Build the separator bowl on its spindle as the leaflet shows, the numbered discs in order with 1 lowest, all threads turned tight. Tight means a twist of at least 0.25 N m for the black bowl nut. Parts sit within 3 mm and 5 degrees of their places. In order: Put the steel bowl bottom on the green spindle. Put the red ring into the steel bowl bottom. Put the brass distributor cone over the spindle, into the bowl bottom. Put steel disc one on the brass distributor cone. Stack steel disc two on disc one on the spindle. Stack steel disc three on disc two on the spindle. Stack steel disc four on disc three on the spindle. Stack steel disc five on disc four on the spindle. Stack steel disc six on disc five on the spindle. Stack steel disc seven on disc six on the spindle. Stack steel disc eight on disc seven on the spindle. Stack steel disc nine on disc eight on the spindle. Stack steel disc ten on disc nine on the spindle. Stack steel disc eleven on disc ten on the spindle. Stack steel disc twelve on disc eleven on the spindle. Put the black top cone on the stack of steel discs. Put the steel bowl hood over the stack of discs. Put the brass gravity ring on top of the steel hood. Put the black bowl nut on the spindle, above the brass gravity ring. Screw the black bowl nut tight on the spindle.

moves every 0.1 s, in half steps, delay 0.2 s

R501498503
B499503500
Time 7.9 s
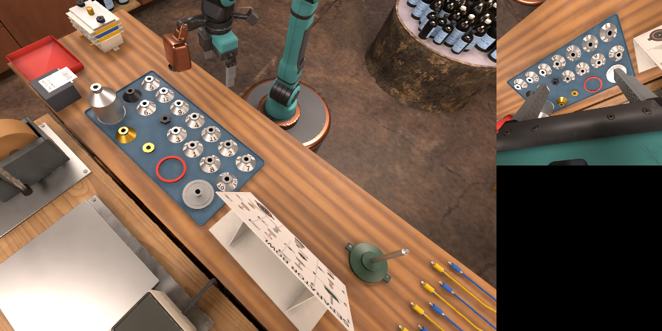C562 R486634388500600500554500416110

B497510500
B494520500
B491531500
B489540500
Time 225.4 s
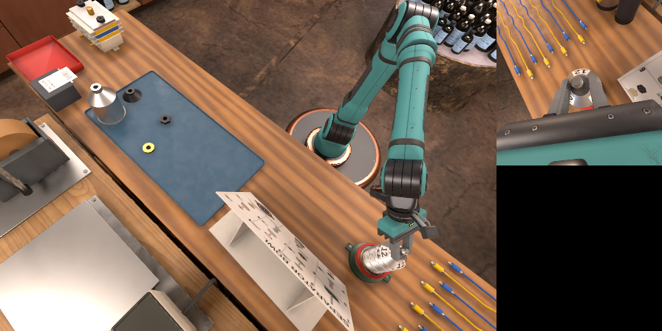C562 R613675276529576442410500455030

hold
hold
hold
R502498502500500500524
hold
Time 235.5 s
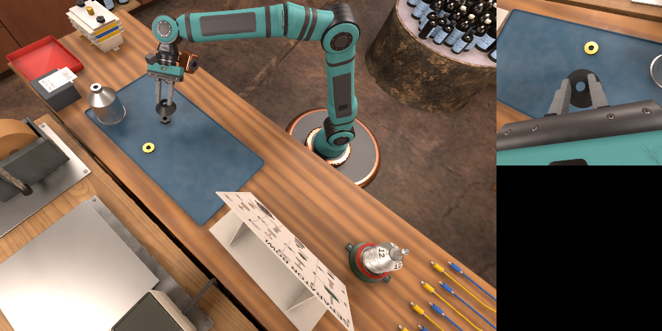C562 R439687399490575435401500515029

R642466401497484499500
R641466403497484499500
R640468403497484499500
R641468401498484501500
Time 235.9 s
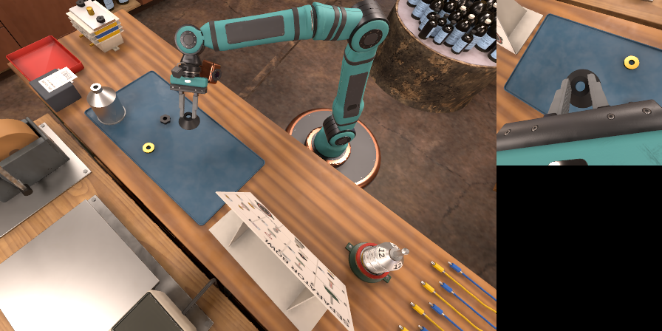C562 R463682382496575434400500506029

R640468402498484501500
R641468401498484501500
R641468402498484499500
R640466402498484498500
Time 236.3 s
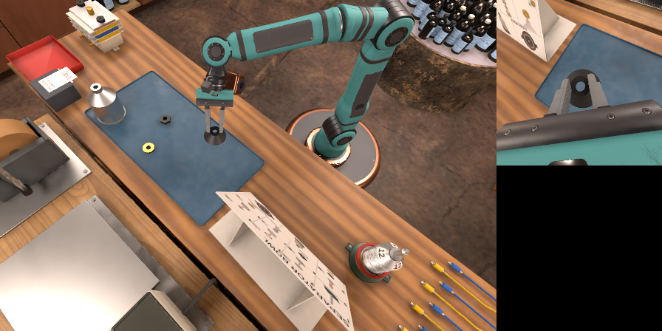C562 R486677365502574433400500497029

R640466404498484498500
R640466404498484498500
R640468403498484500500
R640468403498484500500
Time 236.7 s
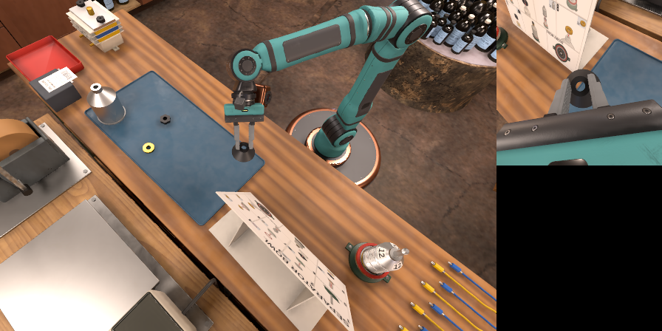C562 R510672349508573433401500488029

R639466402498484500500
R639466403498484498500
R639466402498482498500
R639468402498482498500
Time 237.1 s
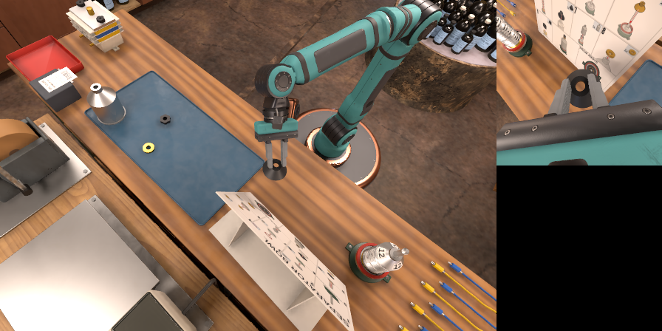C562 R534667332514573433402499479029

R640468401498484498500
R640466403496484498500
R641466403496484498500
R641466404496484500500
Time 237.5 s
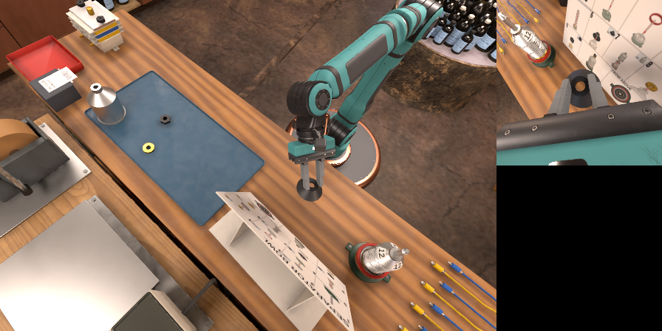C562 R557662315521573435405500470029

R640466403498484500500
R638470405498486500500
R632472407498488498500
R627480411496490497500
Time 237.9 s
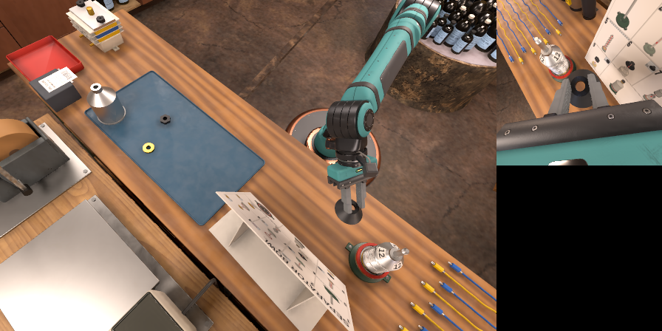C562 R581657299527572436408500461029

R618488417
R599504429
R577520444
R548534465
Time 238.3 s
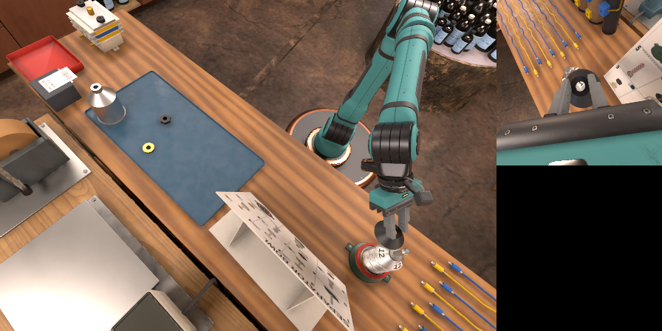C562 R603654284531572437410500456029

R524538483
R509526496500500500500
hold
hold
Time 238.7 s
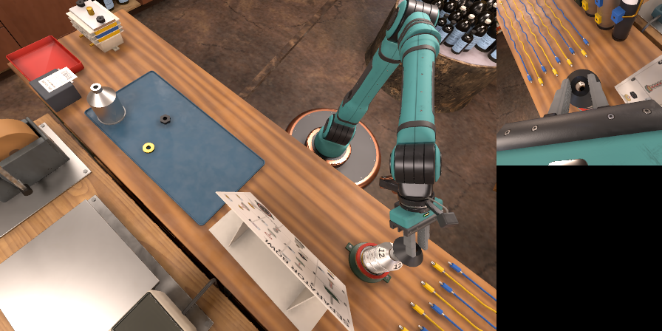C562 R613659276531571437411500455029

hold
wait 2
R499498504
R499498506
hold
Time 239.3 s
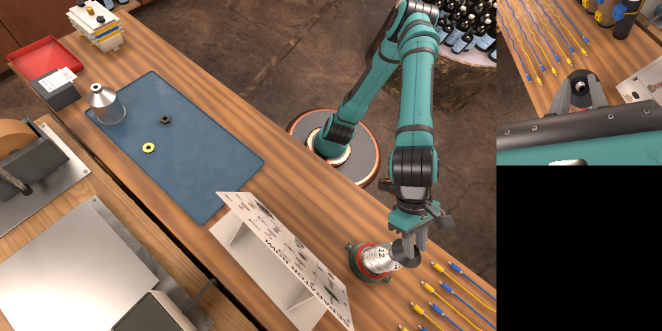C562 R614661276531571437411500455029

R499498506
hold
hold
hold
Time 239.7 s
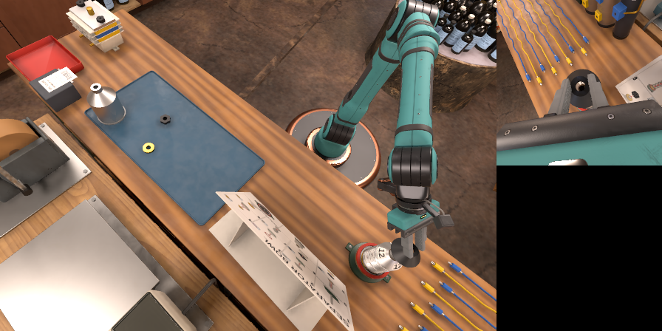C562 R613661276531571437411500455029

R502506502
R500514502
R499522504
R499520506
R498514508
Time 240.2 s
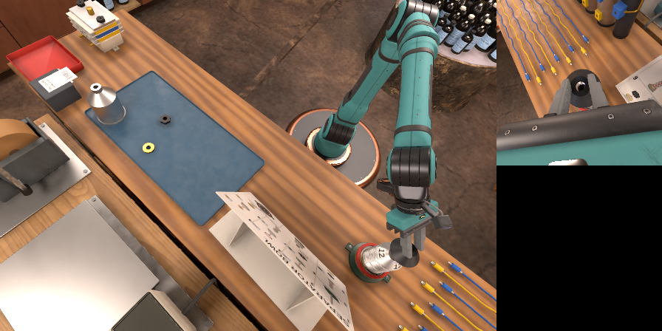C562 R613662276531571437410500455029

hold
R499500504502500500500
hold
hold
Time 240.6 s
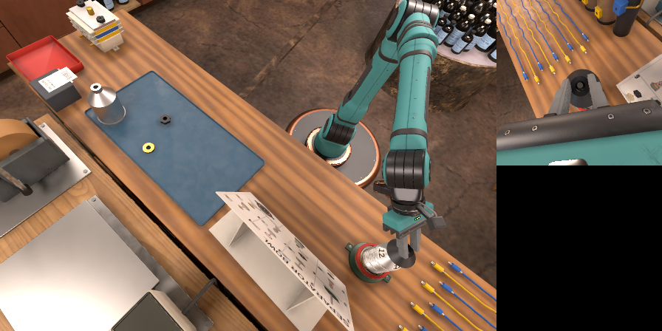C562 R613665276531571437411500455029

hold
R501504504
R501510506
R501512506
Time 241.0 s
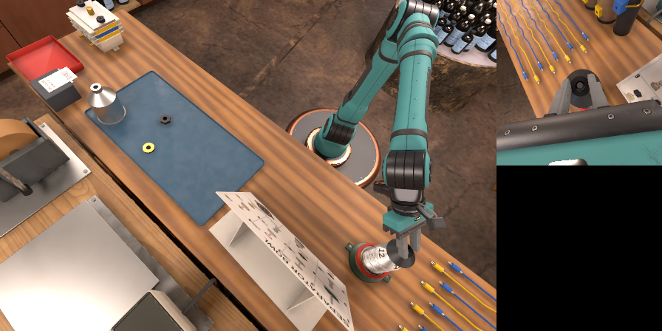C562 R613666276531571437411500455029

hold
hold
hold
R501514504505500503500
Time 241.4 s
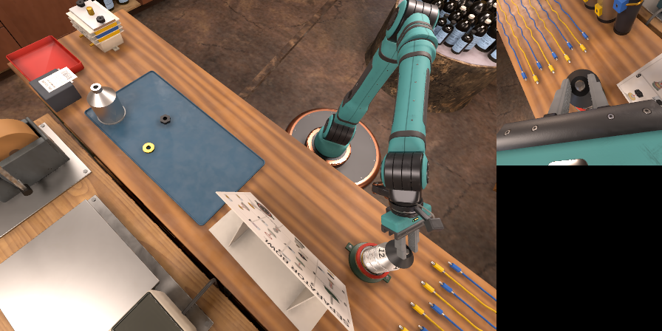C562 R613667276531571437410500455029

R502528502511500506500
R502538500513500507500
R502534500509500504500
R502528502
R502522502502500500500
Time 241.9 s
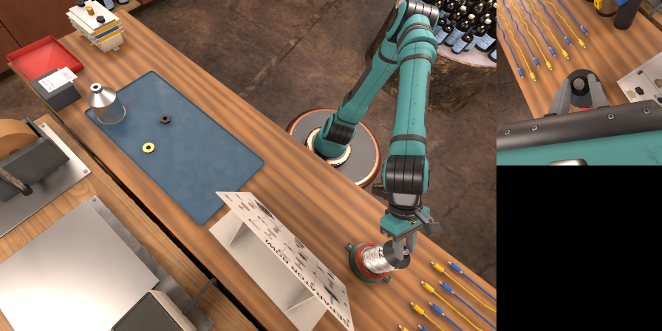C562 R613671276529575440410500455029

hold
hold
hold
R502498502500500500525
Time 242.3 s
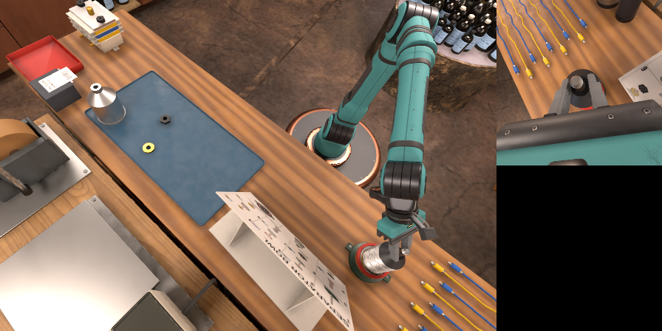C562 R613676276529576442410500455029

hold
hold
hold
R499496506
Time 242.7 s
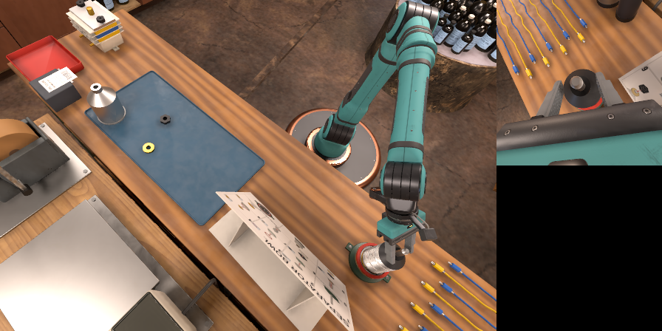C562 R613676276529576442410500455054

R489494524
R475490548
R451486574500504500500
R430486591500508500500
R408488591500514500500
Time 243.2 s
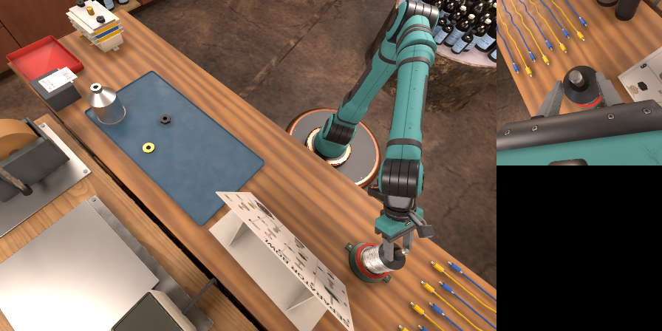C562 R612676279529576442410500455054

R390492582500518500500
R380494573502522500500
R377496567502524502500
R375496566500526502500
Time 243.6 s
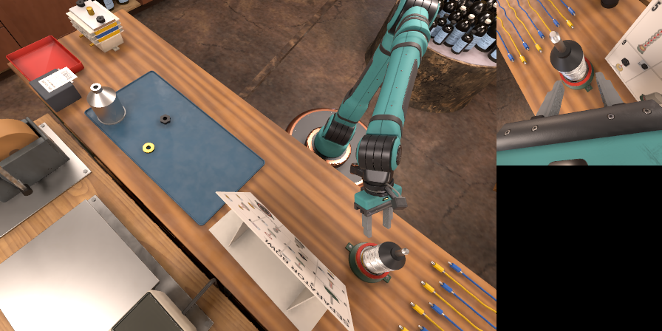C562 R597674293525576440408500461054

R374496566500526502500
R373496565500526500500
R373496566502526500500
R373496564500526500500
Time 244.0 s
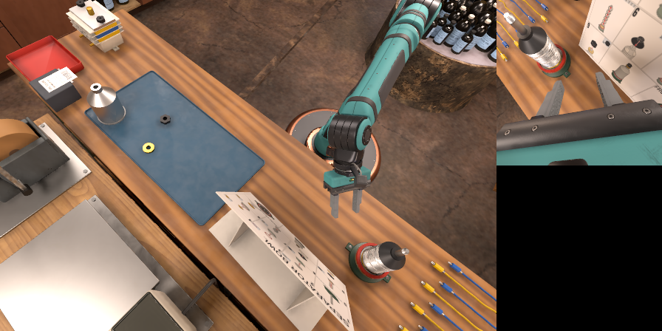C562 R576674304517576437403500475054

R373496565500526502500
R373496566500526502500
R373496566502526502500
R372498566502526502500
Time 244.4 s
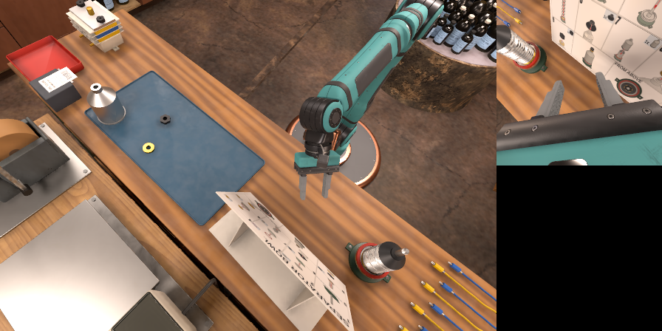C562 R555673315508576435401501489054

R372498565500526500500
R371498567500526500500
R372496567500526500500
R373496566501526502500
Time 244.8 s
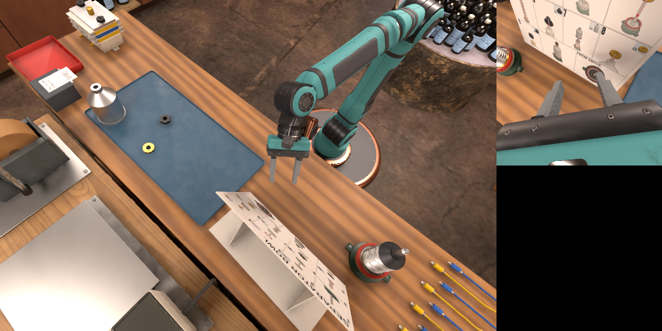C562 R533673326498576435400501503054

R373496565501526502500
R372496567501526502500
R372498566501526502500
R373496567501526502500
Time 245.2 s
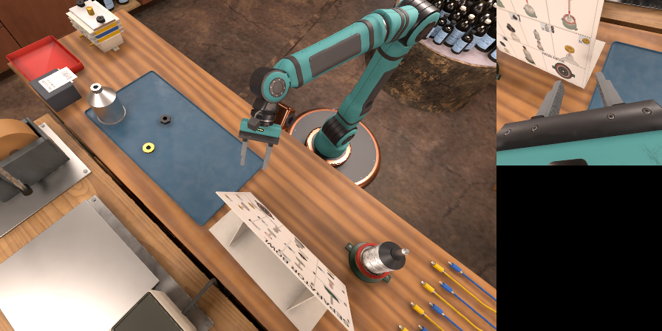C562 R512673337489576436402501518054

R374496566500526500500
R373496566500526500500
R374498567500526500500
R374496568501526502500
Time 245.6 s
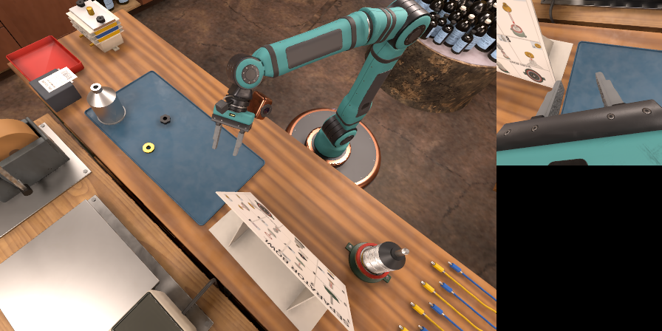C562 R490672349480576439405501532054

R374496566501526502500
R376496567501526502500
R376496566501526501500
R375496568499526501500
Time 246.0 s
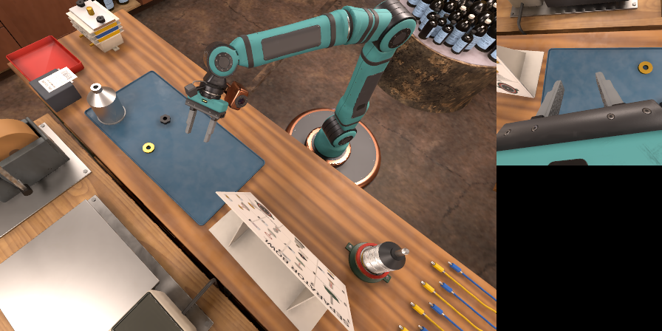C562 R468672360471577443411501546054

R375494567499526501500
R376496567499526502500
R376496567502526501500
R378496566502526501500
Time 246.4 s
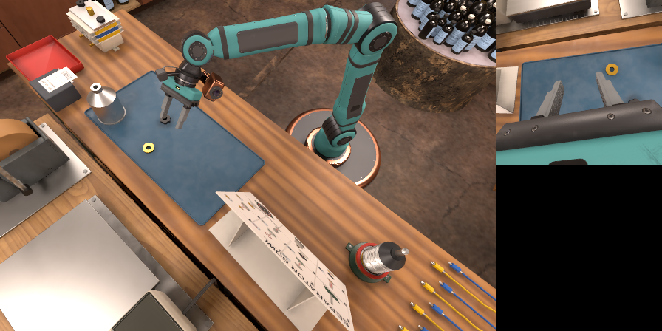C562 R446672371463577447419501559054

R379494567502526501500
R377494567499526502500
R378496568499526502500
R379496567499526502500
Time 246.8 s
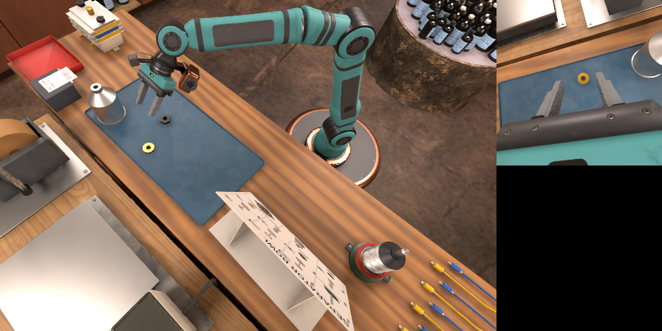C562 R425672383456577454429501570054

R378496567501526503500
R379494567501524503500
R379496566501524503500
R386502564500524500500
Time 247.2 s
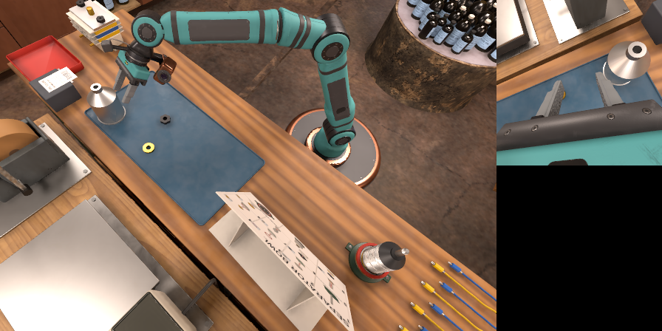C562 R404671394449577461440501580054

R399510556500522500500
R426522542499516502500
R457528525501510502500
R484520509
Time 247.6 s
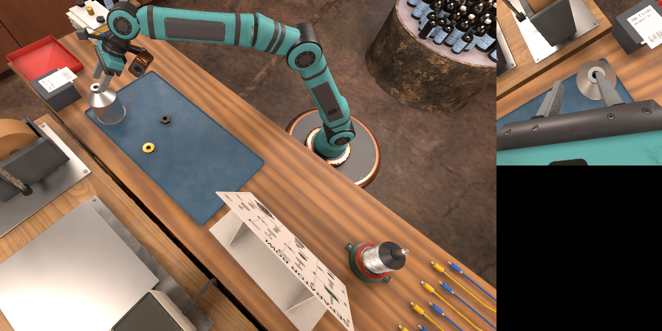C562 R383672405445577468451501587054

hold
hold
hold
hold
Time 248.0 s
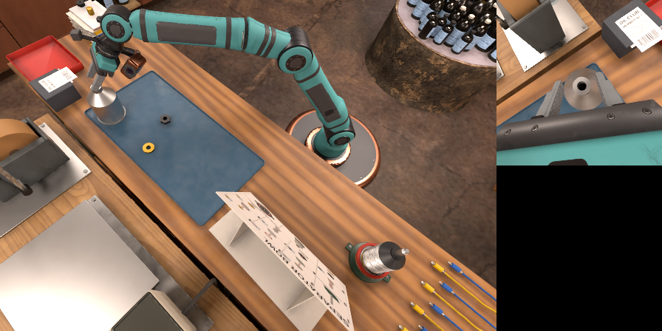C562 R377676409443577471455500589054

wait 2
R505496497
hold
R507496497
hold
R504496499
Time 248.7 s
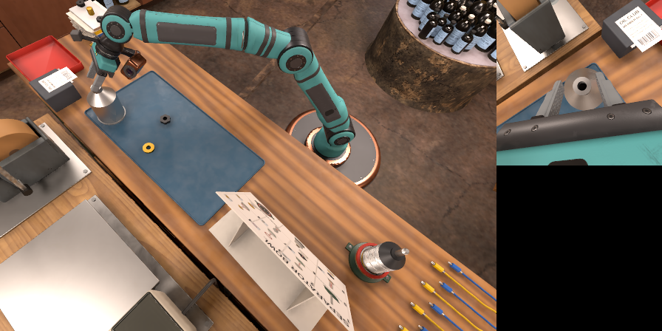C562 R378676408443577471455500589054

hold
hold
R500510500
R498520500
R498530502
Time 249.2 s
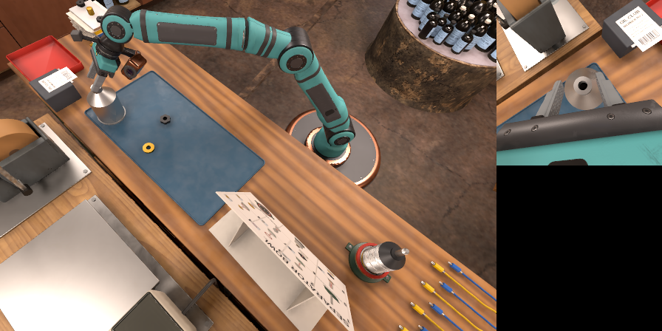C562 R378676408443577471455500589054

R498528502
R500516502
R502506500
hold
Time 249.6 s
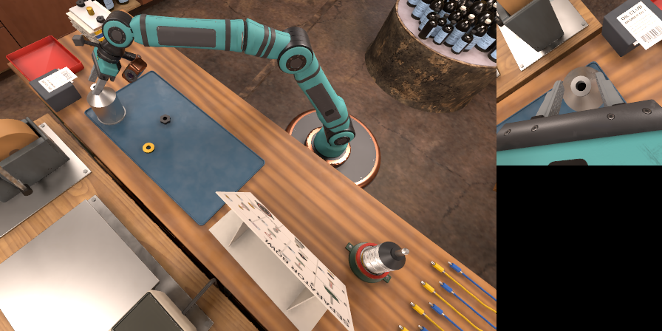C562 R377681408443577471455500589054

R502498498500500500460
R502496498500500500460
R502496498500500500460
R504496499500500500490
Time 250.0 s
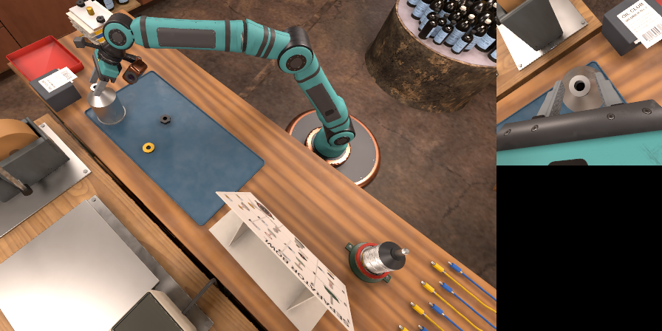C562 R377682409443577471455500589042

R504492499500500500490
R504470499500500500490
R510444500
R534416504500496502500
R565398512499492504500
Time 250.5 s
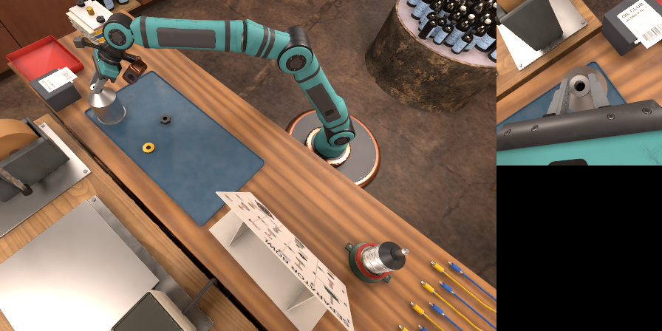C562 R377682408443577471455500589031

R602412518499486504500
R625438520500482502500
R639462522500480502500
R643472521500480500500
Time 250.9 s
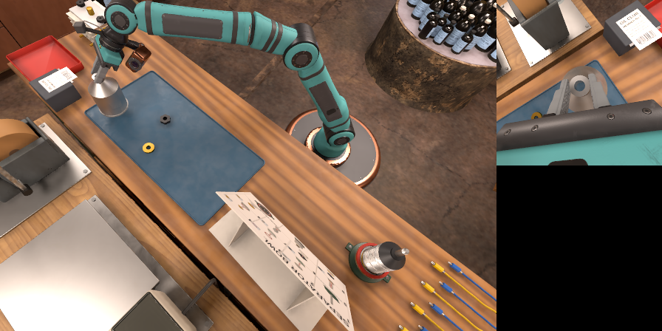C562 R385669410444577469452500588031

R644472514500480500500
R645472502500478500500
R642470484500476500500
R639468466500476500500
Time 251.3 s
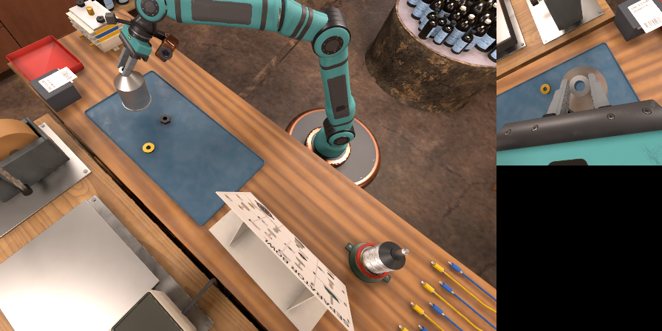C562 R408664413448576462442500581031

R633468443502474501500
R626468426500474500500
R622468416500474500500
R618468414499474502500
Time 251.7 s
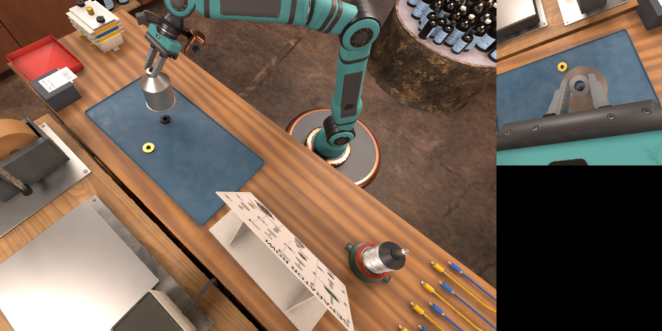C562 R432660408454576455431500572031

R618466412501472503500
R618466411502472501500
R617466411500474500500
R617466410500474500500
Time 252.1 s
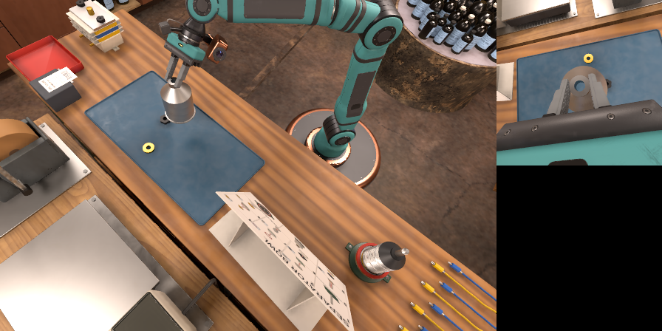C562 R452656394461576449420500561031

R616466410499474502500
R618466411499472501500
R617468411500472500500
R617468411500474500500
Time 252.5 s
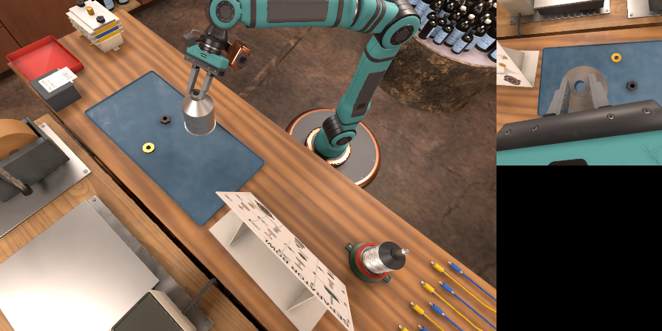C562 R471651379469577443412500548031

R616468412500474500500
R616468411498474501500
R617468412498472501500
R617466412498472501500
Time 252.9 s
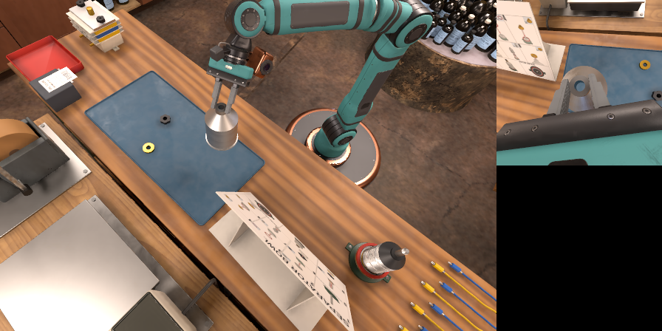C562 R491647364479577439406501534031

R618466413501472502500
R616466412501474502500
R618466413500474500500
R617466414498474501500
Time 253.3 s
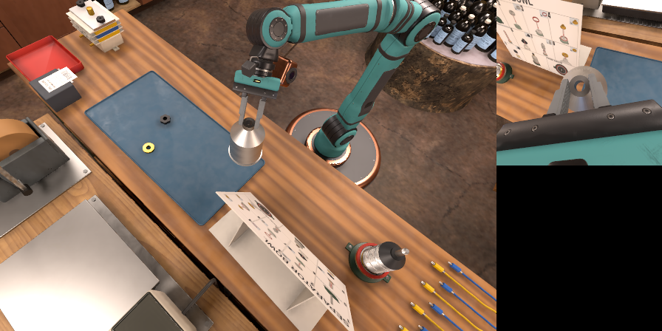C562 R510643349488576437402500518031

R616468414498472501500
R616468414498472501500
R615468413500474500500
R615466414500474500500
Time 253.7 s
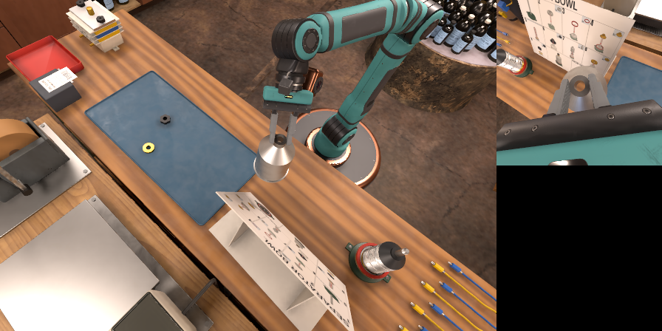C562 R530639334498577436400500503031

R616466416500474500500
R616466414498472500500
R616468415498472500500
R617468414498472500500
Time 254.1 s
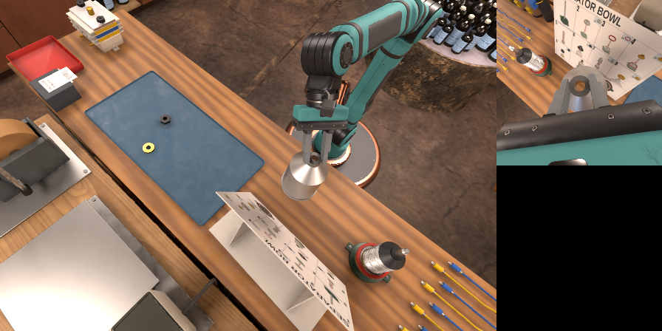C562 R550634319508577436401500488031

R616468415500474500500
R615468416500474500500
R615468417498476500500
R618470417498476500500
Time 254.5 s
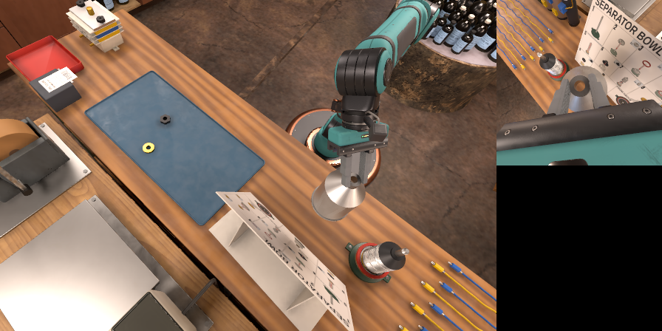C562 R569630305518577438404500472031

R619474421498480500500
R621478423500484500500
R620484426
R617486432
